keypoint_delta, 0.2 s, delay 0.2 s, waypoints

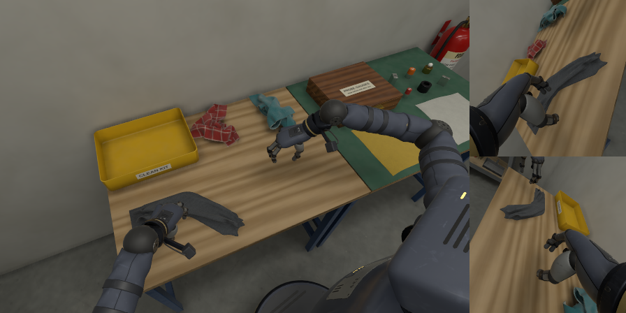R 156 722 518, -3 100 0, -100 -3 -1, 51, tips 15 14 125, 23 79 126, 6 80 125, -10 40 66, -21 39 60. L -184 763 298, -9 99 7, -28 5 -96, 55, tips 15 -12 125, 24 -82 125, 7 -82 125, -10 -40 66, -21 -39 59. Base. Camera 875, -1 81 59, 100 1 0

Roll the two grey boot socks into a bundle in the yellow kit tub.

R500501499495500500504500500t500499499i501500500m500500500r500500500l500500500 L522498506502500505498501495t500498500i500502500m500502500r500500499l501500500 B500500500
